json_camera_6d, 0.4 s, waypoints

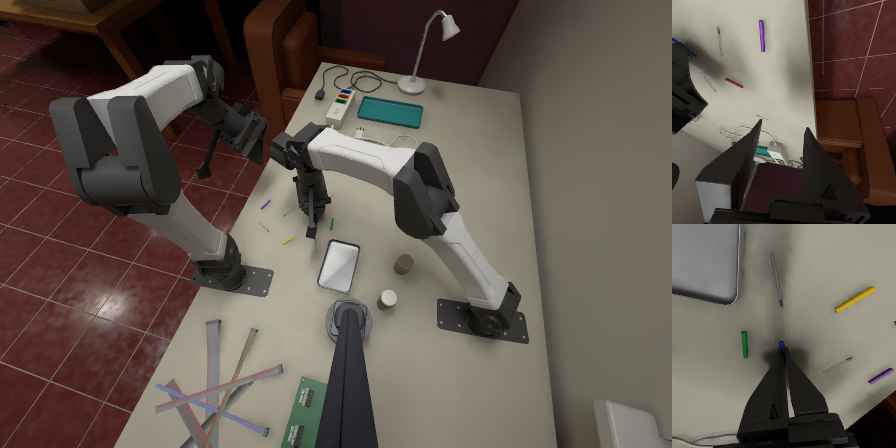R -56 -13 713, -3 42 91, -98 16 -11, 5. L -222 -175 696, 41 19 89, -74 -49 45, 55. Camera 1388, 0 -49 -87
{"right": {"position": [-0.056, -0.013, 0.713], "rotation": [0.186, 0.895, -0.404, -0.982, 0.156, -0.106], "gripper": 0.005}, "left": {"position": [-0.222, -0.175, 0.696], "rotation": [-0.527, 0.848, 0.061, -0.742, -0.494, 0.454], "gripper": 0.055}}

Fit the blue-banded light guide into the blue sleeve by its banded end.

{"right": {"position": [-0.083, -0.050, 0.670], "rotation": [0.160, 0.955, -0.250, -0.915, 0.049, -0.400], "gripper": 0.000}, "left": {"position": [-0.199, -0.188, 0.713], "rotation": [-0.797, 0.593, 0.115, -0.485, -0.742, 0.463], "gripper": 0.055}}
